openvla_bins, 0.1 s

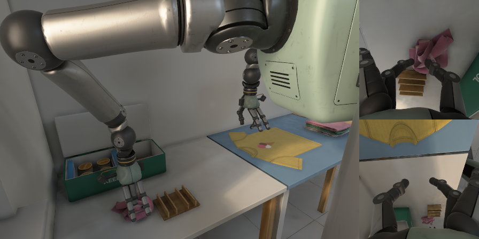R 326 20 975, 3 94 35, 46 30 -84, 44, tips 0 -32 145, 23 103 129, 0 30 147, -23 102 129. L -166 276 704, 4 94 33, -48 -27 84, 21, tips 0 21 145, 23 -100 131, 0 -18 146, -23 -102 129. Base. Camera 573, -3 -94 -34

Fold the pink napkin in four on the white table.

128 128 128 128 128 128 91 128 128 128 128 128 128 128 128 128 128 128 128 128 135 131 128 125 128 34 128 127 128 128 128 128 128 128 128 128 128 128 128 128 128
